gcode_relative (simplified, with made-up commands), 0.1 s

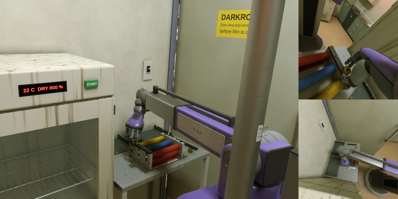R 704 30 114, 0 0 -100, -66 75 0, 32, tips 15 24 122, 24 71 123, 6 71 123, -9 31 78, -18 32 70. Base. Camera -357 568 652, 84 -47 -26, -48 -88 5

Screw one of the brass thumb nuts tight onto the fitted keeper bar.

G91 G1 X0.0 Y0.0 Z0.0 A0.0 B0.0 C0.0 S20.7
M100 (thumb) 0.0 1.5 0.0
M100 (index) 0.0 -2.0 0.0
M100 (middle) 0.0 -1.7 0.0
